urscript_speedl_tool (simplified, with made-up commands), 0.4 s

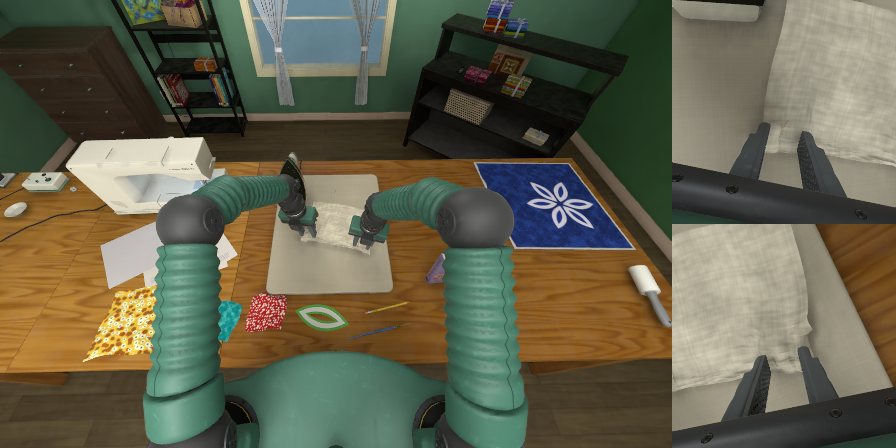R 87 775 459, -8 98 17, 97 12 -22, 33. L -97 775 503, 15 98 11, 97 -12 -23, 33. Base. Head 0 55. Camera 1588, 0 82 57, 100 0 0

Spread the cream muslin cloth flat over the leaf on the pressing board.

right: speedl(in_tool([0.007, 0.015, -0.162, -0.02, -0.02, -0.09]), a=5)
right: rq_move(153)
left: speedl(in_tool([-0.024, 0.002, -0.164, 0.06, 0.00, -0.08]), a=5)
left: rq_move(145)
set_base([0.000, 0.000, 0.000])
set_head([0.00, 0.00])
